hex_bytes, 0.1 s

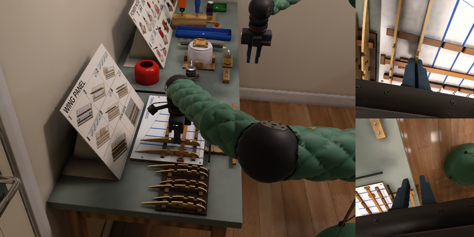R 308 711 1305, 0 100 -1, 99 0 -12, 21. L 15 843 973, 0 100 0, 12 0 99, 3. Camera 878, 1 61 79, 100 -2 0

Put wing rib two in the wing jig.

800800800800800800CF880080281A800800800FFF
